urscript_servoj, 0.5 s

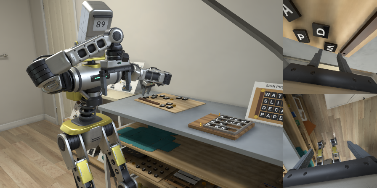R joints 109 33 -74 100 -68 112 -106, 386 -120 307, 0 0 -100, 0 -100 0, 110. L joints 47 66 126 80 -86 -71 -148, -210 656 47, -41 -1 -91, 2 -100 0, 48. Torso joints 398. Base. Camera 1125 -717 519, -69 68 -24, 71 70 -4
servoj([1.8968, 0.5772, -1.2895, 1.7528, -1.1929, 1.9550, -1.8507]) # right
rq_move(0) # right
servoj([0.8129, 1.1563, 2.1905, 1.3928, -1.4974, -1.2460, -2.5792]) # left
rq_move(144) # left
set_torso([0.398])
set_base([0.000, 0.000, 0.0000])

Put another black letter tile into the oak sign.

servoj([0.7959, 1.1539, 2.2636, 1.3557, -1.5164, -1.1900, -2.5370]) # left
set_base([0.000, 0.000, 0.0003])
